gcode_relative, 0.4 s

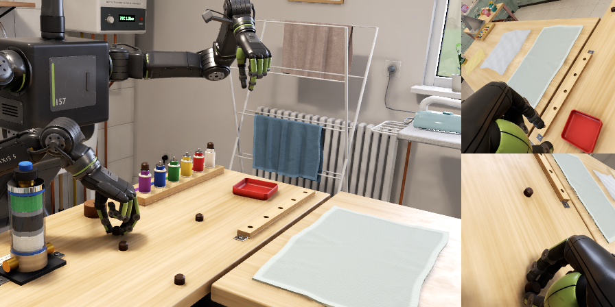R 495 -249 20, 0 0 -100, 76 65 0, 12, tips 15 34 124, 24 60 125, 6 60 125, -10 40 62, -21 40 56. L 520 220 283, 0 0 -100, -88 47 0, 8, tips 15 -30 125, 16 -64 126, 6 -43 74, -10 -40 66, -21 -39 59. Base. Camera 1220 -1014 476, -50 83 -26, 85 53 6

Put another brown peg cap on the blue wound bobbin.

T1 G91 G1 X-15.8 Y42.6 Z46.4 A0.0 B0.0 C0.0 S0.0
T1 M100 (ring) 0.2 0.9 -3.2
T1 M100 (little) -0.7 -0.1 -2.0
T2 G91 G1 X0.0 Y0.0 Z0.0 A0.0 B0.0 C0.0 S8.5
